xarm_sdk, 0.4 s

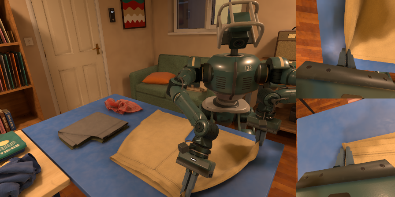R 734 -189 807, 54 -25 -81, -42 -91 0, 5. L 407 90 808, 1 0 -100, -52 -85 0, 3. Base. Camera 1179 -152 1311, -88 -28 -37, -28 96 -6
right.set_servo_cartesian([733.8, -188.8, 806.7, -179.9, -36.4, -25.2])
right.set_gripper_position(38)
left.set_servo_cartesian([407.0, 89.5, 808.3, -179.8, -0.4, -31.4])
left.set_gripper_position(26)
base.move(0.0, 0.0, 0.0)

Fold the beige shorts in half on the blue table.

right.set_servo_cartesian([731.0, -193.8, 824.9, -179.9, -36.3, -25.3])
right.set_gripper_position(48)
left.set_servo_cartesian([402.3, 78.8, 839.7, -179.6, -0.2, -31.4])
left.set_gripper_position(0)
base.move(-0.2, 0.0, 0.0)
